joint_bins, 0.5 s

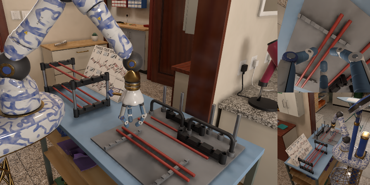R joints 34 33 -8 112 7 37 -48, 382 -283 912, -1 0 -100, 100 2 -1, 31, tips 0 -24 147, 20 12 147, -20 11 146. Torso joints 580. Base. Camera -102 -852 1366, 62 68 -40, 74 -67 2

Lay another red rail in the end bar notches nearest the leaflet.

159 169 130 80 129 135 104 55 128 128 128 128 128 128 128 128 128 128 128 128 128
